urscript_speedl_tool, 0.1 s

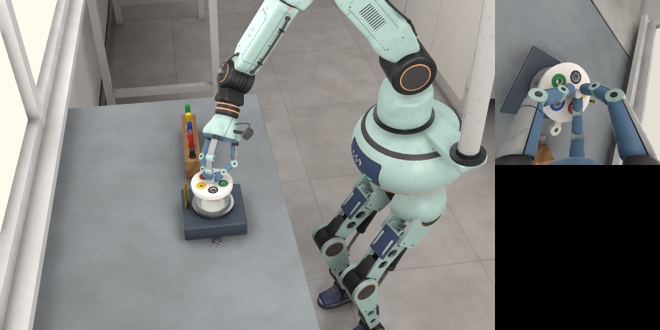R -89 960 1066, -23 71 -67, -93 -35 -5, 11, tips 0 -14 146, 11 6 146, -13 7 146. Base. Camera 1109, 0 66 75, 100 0 0

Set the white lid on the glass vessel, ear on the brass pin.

speedl(in_tool([0.015, 0.009, -0.017, 0.00, 0.00, 0.00]), a=5)
rq_move(225)
set_thumb([0.000, -0.020, 0.003])
set_index([0.014, 0.012, 0.003])
set_middle([-0.016, 0.010, 0.003])
set_base([0.000, 0.000, 0.00])
